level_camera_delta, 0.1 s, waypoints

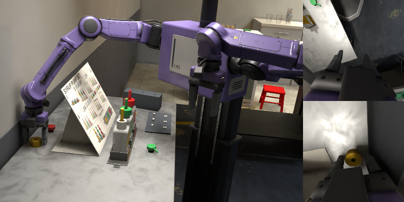R -418 685 1284, 0 100 1, -100 0 5, 66. L 184 378 985, 0 100 0, 79 0 -61, 64. Base. Camera 705, 3 35 94, 100 -8 0

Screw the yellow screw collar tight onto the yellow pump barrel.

R500501499500500500500 L501500500500500500501 B500500500
